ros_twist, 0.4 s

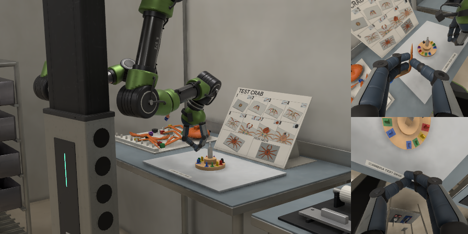R 264 -182 990, 1 -16 -99, 44 -89 15, 0, tips 0 -5 139, 12 -2 143, -12 -2 143. L 327 32 1105, 54 -62 -57, -84 -48 -27, 0, tips 0 9 143, 12 -6 146, -12 -7 146. Base. Camera -1042 -1391 1436, 69 70 -18, 71 -71 -2

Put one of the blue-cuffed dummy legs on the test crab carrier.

right_twist: {linear: {x: 0.031, y: 0.034, z: 0.026}, angular: {x: 0.25, y: -0.20, z: 0.10}}
right_gripper: {position: 0.000}
right_thumb: {thumb_x: 0.000, thumb_y: -0.071, thumb_z: 0.038}
right_index: {index_x: 0.000, index_y: 0.077, index_z: 0.033}
right_middle: {middle_x: 0.000, middle_y: 0.077, middle_z: 0.033}
left_twist: {linear: {x: 0.067, y: -0.039, z: 0.053}, angular: {x: -1.11, y: 0.70, z: 0.69}}
left_gripper: {position: 0.000}
left_thumb: {thumb_x: 0.000, thumb_y: 0.000, thumb_z: 0.000}
left_index: {index_x: 0.000, index_y: 0.000, index_z: 0.000}
left_middle: {middle_x: 0.000, middle_y: 0.000, middle_z: 0.000}
cmd_vel: {linear: {x: 0.000, y: 0.000}, angular: {z: 0.000}}
